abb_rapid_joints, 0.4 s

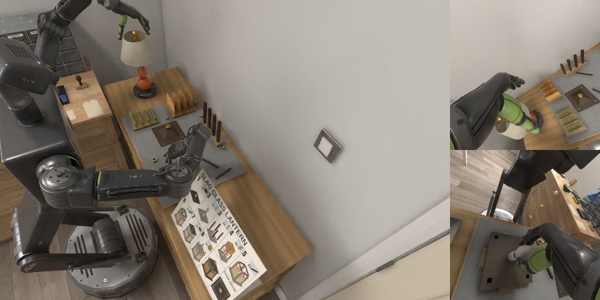R joints 80 21 -99 71 -60 88 71, 429 -79 107, -1 -3 -100, -91 41 0, 25, tips 14 24 124, 24 63 125, 6 65 125, -10 42 56, -22 42 51. L joints 120 68 -76 100 89 -98 32, 447 355 499, 0 0 -100, -100 0 0, 96, tips 15 12 123, 21 -106 124, 4 -106 125, -13 -107 122, -28 -104 102. Torso joints 437. Base. Camera 193 -756 1130, 36 51 -78, 86 -50 8
T_ROB_R: MoveAbsJ [79.8,20.6,-98.5,70.8,-60.3,88.1,71.1], vmax, fine, tool0;
T_ROB_R: g_MoveTo 24.7;
T_ROB_R: Set_thumb [14.3,24.4,124.1];
T_ROB_R: Set_index [24.1,63.4,124.9];
T_ROB_R: Set_middle [6.1,64.8,125.0];
T_ROB_R: Set_ring [-9.9,42.5,56.1];
T_ROB_R: Set_little [-21.7,41.6,50.6];
T_ROB_L: MoveAbsJ [120.5,67.7,-76.4,99.7,88.8,-97.8,31.8], vmax, fine, tool0;
T_ROB_L: g_MoveTo 96.0;
T_ROB_L: Set_thumb [15.0,12.0,123.1];
T_ROB_L: Set_index [21.1,-105.7,124.2];
T_ROB_L: Set_middle [4.0,-106.2,125.3];
T_ROB_L: Set_ring [-12.5,-106.9,121.5];
T_ROB_L: Set_little [-28.1,-104.4,102.2];
Set_torso [436.5];
Set_base [0.0,0.0,0.0];

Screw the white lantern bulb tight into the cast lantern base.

T_ROB_R: MoveAbsJ [79.0,26.8,-97.4,77.5,-59.7,77.1,85.6], vmax, fine, tool0;
T_ROB_R: g_MoveTo 9.9;
T_ROB_R: Set_thumb [14.0,35.6,121.0];
T_ROB_R: Set_index [23.0,59.1,124.2];
T_ROB_R: Set_middle [6.0,60.2,123.7];
T_ROB_R: Set_ring [-10.0,42.7,56.1];
T_ROB_R: Set_little [-20.9,40.9,51.0];
T_ROB_L: MoveAbsJ [120.4,67.7,-76.5,99.6,88.8,-97.7,31.7], vmax, fine, tool0;
Set_base [0.1,0.0,0.0];
